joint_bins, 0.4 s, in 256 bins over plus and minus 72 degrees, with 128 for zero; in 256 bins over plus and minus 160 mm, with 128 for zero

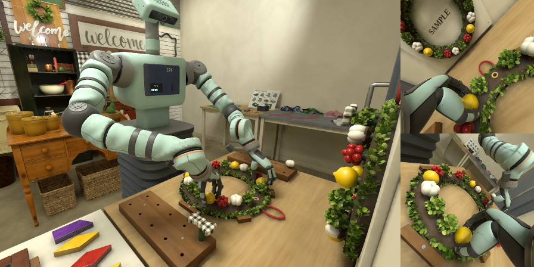R joints 51 41 -60 75 116 -66 -45, 480 -123 44, 1 0 -100, -1 100 0, 30, tips 12 17 104, 18 60 105, 3 59 105. L joints 44 21 -49 80 38 -87 87, 545 77 44, 1 0 -100, -100 -9 -1, 29, tips 13 -19 104, 18 -60 105, 3 -61 105. Torso joints 329. Base. Camera 824 -509 396, -68 68 -27, 71 71 0

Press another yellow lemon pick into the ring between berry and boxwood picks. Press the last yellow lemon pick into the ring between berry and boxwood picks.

128 128 128 129 128 128 129 88 126 113 131 128 138 130 128 132 129 128 128 128 129 129 127 128 86 127 145 133 129 117 130 128 122 129 128 128 128 128
